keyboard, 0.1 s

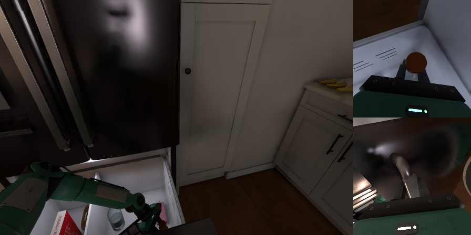R 29 695 150, -49 47 73, 13 87 -48, 33. L -63 860 367, 59 77 -21, -34 0 -94, 28. Base. Head 17 32. Camera 1343, 0 53 85, 100 0 0

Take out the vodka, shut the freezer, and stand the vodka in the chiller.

R> x33 L> r28 x28
